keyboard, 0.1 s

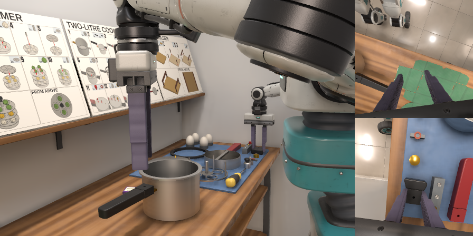R 369 387 1401, 0 100 0, -88 0 48, 33. L -61 143 491, 0 100 0, 0 0 -100, 55. Base. Camera 412, 0 16 99, 100 3 0

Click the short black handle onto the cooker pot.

R> r5 x33
